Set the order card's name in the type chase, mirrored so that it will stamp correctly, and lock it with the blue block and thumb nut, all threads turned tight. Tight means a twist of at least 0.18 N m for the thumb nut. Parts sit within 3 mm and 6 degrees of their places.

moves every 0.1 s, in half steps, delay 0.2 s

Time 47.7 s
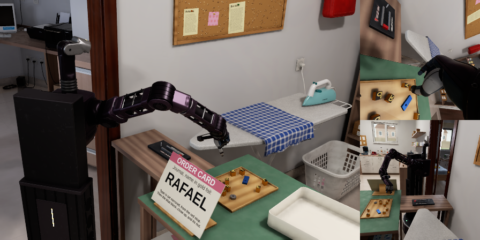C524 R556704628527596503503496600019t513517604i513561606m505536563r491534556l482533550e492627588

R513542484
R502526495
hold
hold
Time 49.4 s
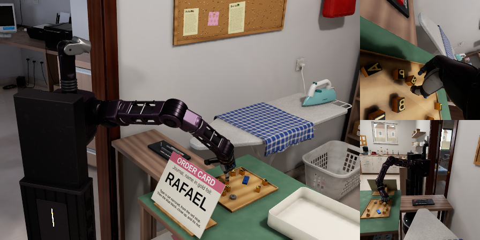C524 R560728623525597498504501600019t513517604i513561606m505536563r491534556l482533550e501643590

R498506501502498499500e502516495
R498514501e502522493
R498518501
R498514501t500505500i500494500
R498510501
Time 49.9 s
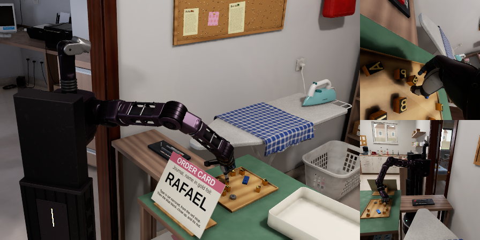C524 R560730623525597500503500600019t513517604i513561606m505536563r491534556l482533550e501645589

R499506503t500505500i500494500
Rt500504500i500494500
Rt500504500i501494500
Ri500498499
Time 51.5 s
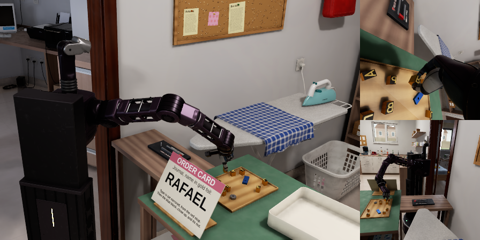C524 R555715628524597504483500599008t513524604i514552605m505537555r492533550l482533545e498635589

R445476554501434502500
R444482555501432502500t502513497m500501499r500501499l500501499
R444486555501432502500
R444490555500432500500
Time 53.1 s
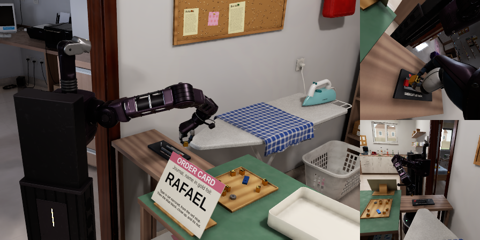C524 R513712670491597522408500462009t513524604i514552605m505538553r491536547l482535542e509636623

R469538531502464499500e497500572
R480540520502478499500e495502562
R489532510502488499500e496504542
R494516502
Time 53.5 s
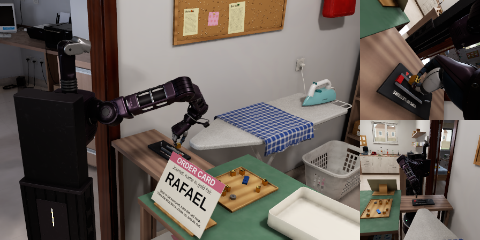C524 R506719677485597519421500439009t513524604i514552605m505538553r491536547l482535542e508635638

hold
hold
R497498499500500500500
R498498501
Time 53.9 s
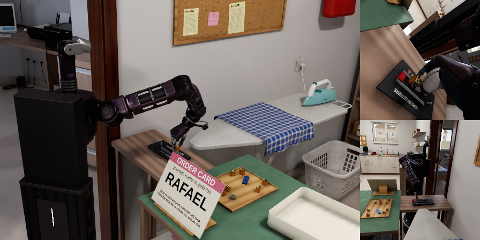C524 R506722677485597519423500437009t513524604i514552605m505538553r491536547l482535542e508636640

R498498501
hold
R497506499501500502500
R499514498500502504500e502510510
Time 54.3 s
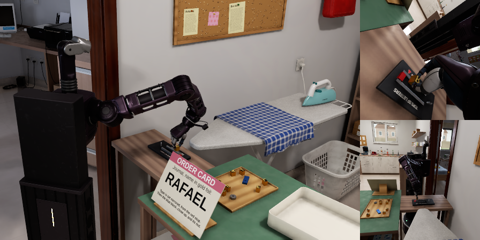C524 R506722677485597519423500437009t513524604i514552605m505538553r491536547l482535542e508636640

R499520498e500510517
R500522500e499508520
R498520501e501510515
R497518499e502510510
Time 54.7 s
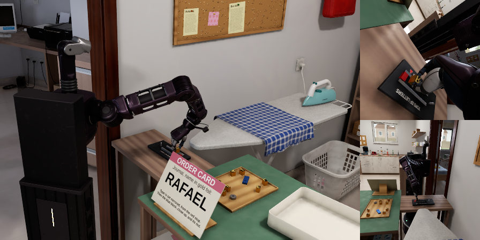C524 R506725677483597518422498437009t513524604i514552605m505538553r491536547l482535542e508637643

R497514499
R499510498
R501506497
R502504493
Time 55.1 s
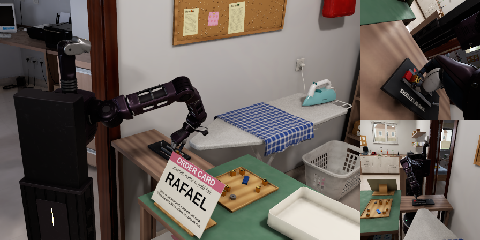C524 R506728677483597519422498437009t513524604i514552605m505538553r491536547l482535542e508639645

R502502493
hold
hold
hold
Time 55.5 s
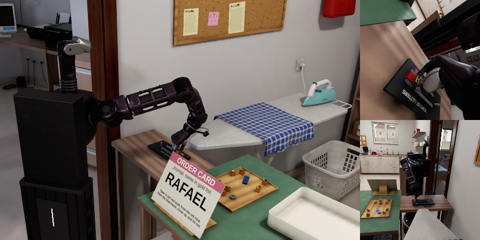C524 R506729676483597519422498437009t513524604i514552605m505538553r491536547l482535542e509639644

Rt501507498i500493498
Rt500499500i500499500
Rt500498500i500502500
Rt500496500i500504500
Rt500496500i500505500
Ri500505500
Rt500499500m500499504r500500501l500500502
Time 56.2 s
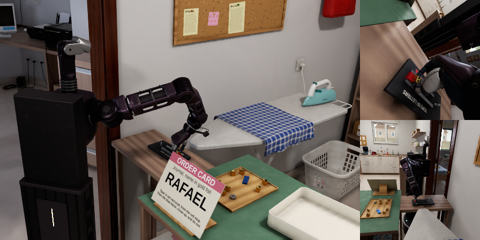C524 R507729676483597519422498437015t513520604i513556606m505538553r491536547l482535542e509639644

Rm500498506r500498505l501498503
R498488501t500498500i499503500m500499506r500499504l501498505
R498468501m500500505r500499506l500499503
R499456509500510500500l500500502
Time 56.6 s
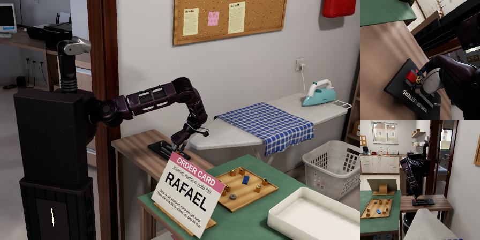C524 R507729676483597519422498437017t512518604i513560606m505536558r491534550l482533546e509639644

R500460523497530499500r500500504l500500501
R505468541493550498500m500500502r500500502l500500501
R507474548491562499500m500500501l500500501
R511472547491566499500l501500501
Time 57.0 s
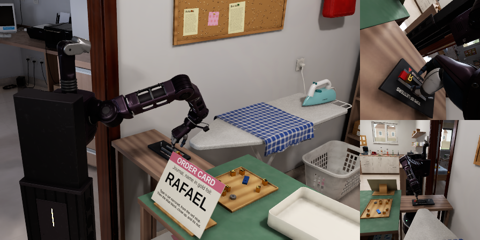C524 R507721680487597519412498452020t512517604i512562606m505536562r491534555l482533548e508635642

R513472542491568499500l501500501
R520470531489568500500l501500501
R526472518488568502500l500500501
R532472499487566505500l500500501
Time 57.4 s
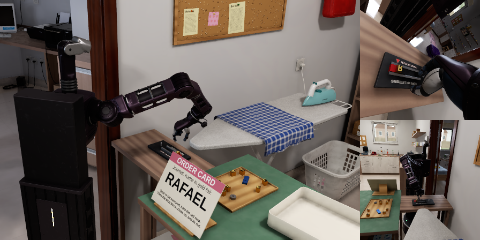C524 R511716688496599516400496496020t512517604i512562606m505536562r491534555l482533549e507633642

R537468480486566507500
R540468458485566510500
R543474437486564514500e495480451
R543482416487566518500
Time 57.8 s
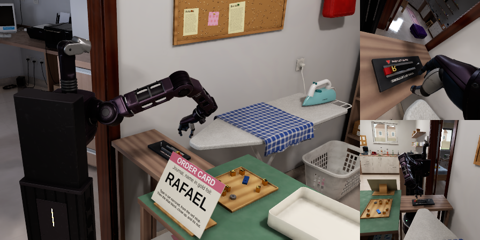C524 R518710685496600508409494540020t512517604i512562606m505536562r491534555l482533550e506629635

R544492400489564521500
R540504389489564523500
R538516384490562525500
R533524381490562525500
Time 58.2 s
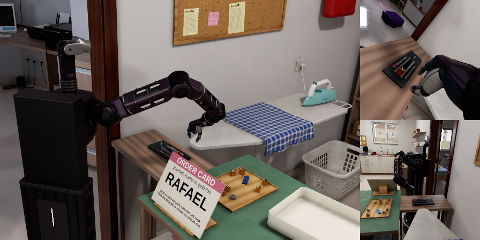C524 R527708667485599504437487576020t512517604i512562606m505536562r491534555l482533550e505627623

R530530380492562524500
R528532381490562525500
R525534382490562525500
R522536387487560524500
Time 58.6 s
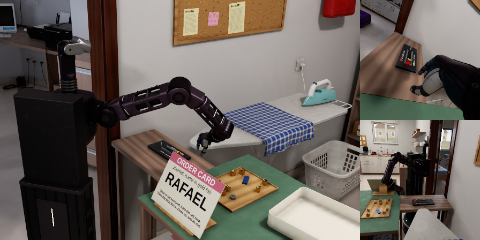C524 R533713644471595509477484596020t512517604i512562606m505536562r491534555l482533550e506631613

R521538396486558520500e504540460
R519538408485554516500e503538461
R514540422485548512500
R510538441486536507500
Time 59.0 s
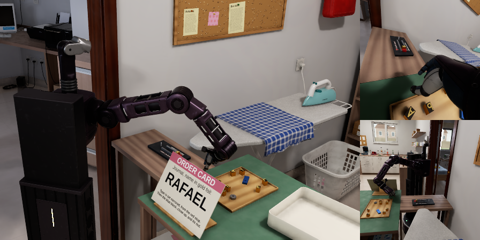C524 R538720623461591516519491598020t512517604i512562606m505536562r491534555l482533550e506638606

R508536463487524505500
R504526482492512501500
R500514494496506500500
hold
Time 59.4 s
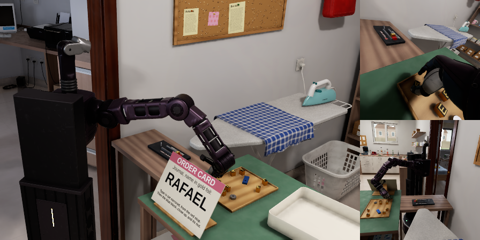C524 R540727614461590516537499593020t512517604i512562606m505536562r491534555l482533550e507643604

hold
R499498503
R499500503
R500506504
R500514504
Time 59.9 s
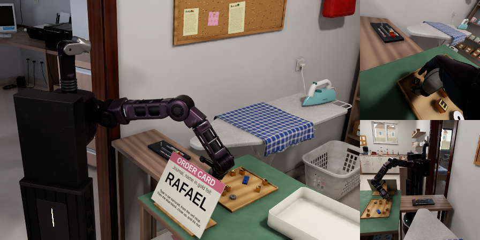C524 R540728614461591516538500592020t512517604i512562606m505536562r491534555l482533550e507643604

R500516504
R499514503t500505500i500493500
R499510503
R498506501i500493500
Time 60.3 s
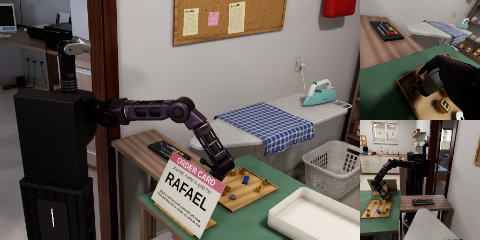C524 R540731614461591516538500592018t512518604i512561606m505536562r491534555l482533550e508645605

R498502501t500504500i501493500
Rt500504500i501493500
Rt500504500i500496499
Ri501494498
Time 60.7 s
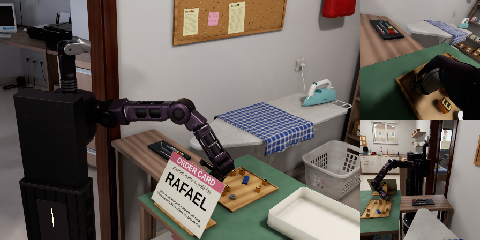C524 R540732614461591516538500592010t513522605i513553606m505536562r491534555l482533550e508646605

Rt501508498i502490497m500500498r500500498l500500499
Rt501514496i502485495m500500497l501500498
Ri502486495r500500497
R499488503t501515496i502485495m500500497l501500498
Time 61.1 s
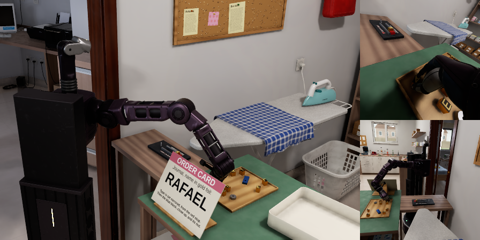C524 R540732614461591516538500592009t513523605i513551606m505536560r491534554l482533549e508646605

R499468503r500500498l501500498
R487442505500494500500m500500497r500500498l500500498
R466418512500482500500
R438414523500466500500m500500497r500500498l500500498
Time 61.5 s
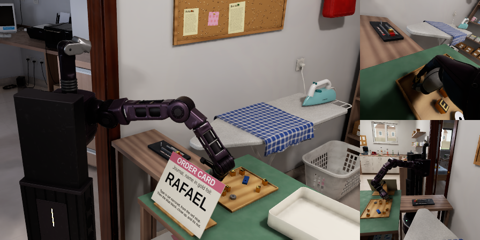C524 R539727614461591516537500593009t512523605i513551606m506537557r492534552l483533546e507642604

R411426537500448500500
R396448547500436500500t502515496m500500498r500501498l500501498
R393462552501430502500
R401472554501428502500
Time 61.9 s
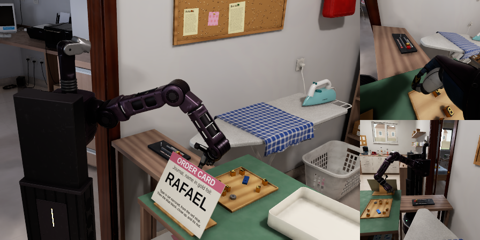C524 R524713620459591503507500600009t512523605i513551606m506537554r492534549l482533544e501625607

R409480555501428502500m500501499r500501498l500501499
R419484558501430502500
R426486559501430502500
R435490560501430502500
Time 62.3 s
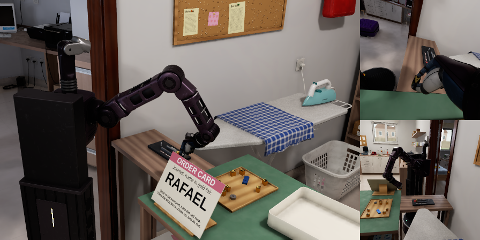C524 R507708629462591484460500592009t512523605i513551606m506537553r492535547l482535543e497616615

R444492561500430500500
R451496565500430500500
R462498565500432500500
R469500567501430502500
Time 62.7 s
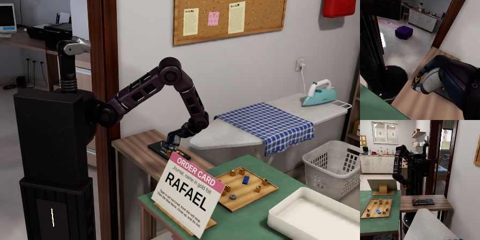C524 R496707640474591468423501564009t512523605i513551606m506538553r492535547l482535543e496612625

R476502568501430502500
R485506569501432502500e512526562
R494508570500432500500e511532564
R505512571502432499500e504532575
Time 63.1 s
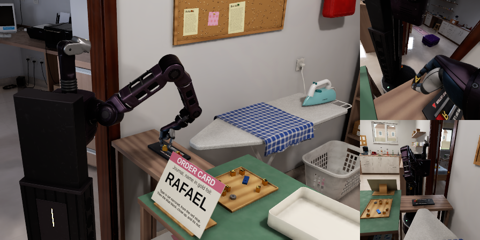C524 R492707653491590458402500521009t512523605i513551606m506538553r492535547l482535543e497615639

R512514572502432499500
R520518571500434500500
R526524571500434500500
R531532565500440500500
